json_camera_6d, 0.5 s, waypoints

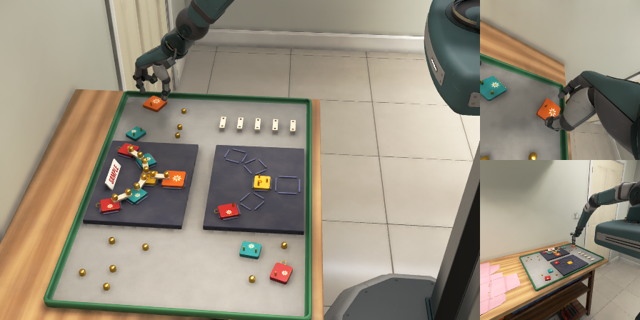R -215 -168 1561, -2 79 61, -87 -32 38, 32, tips 15 14 124, 15 79 125, 6 44 74. Base. Camera 945, -1 -75 -66
{"arm": {"position": [-0.215, -0.168, 1.561], "rotation": [-0.497, 0.520, -0.694, -0.867, -0.316, 0.384], "gripper": 0.032, "thumb": [0.015, 0.014, 0.124], "index": [0.015, 0.079, 0.125], "middle": [0.006, 0.044, 0.074]}, "base": [0.000, 0.000, 0.000]}

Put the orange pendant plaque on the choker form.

{"arm": {"position": [-0.213, -0.150, 1.580], "rotation": [-0.500, 0.516, -0.695, -0.866, -0.326, 0.380], "gripper": 0.032, "thumb": [0.015, 0.015, 0.124], "index": [0.015, 0.079, 0.125], "middle": [0.006, 0.044, 0.074]}, "base": [0.000, 0.000, 0.000]}
